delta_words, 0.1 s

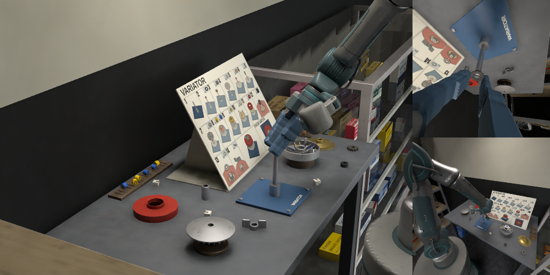R 163 577 1337, -60 78 -19, 27 -2 -96, 23. Base. Camera 719, 0 38 93, 100 1 0

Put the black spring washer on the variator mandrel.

R left 1 down 28 tipaway 0 close 8 B500500500
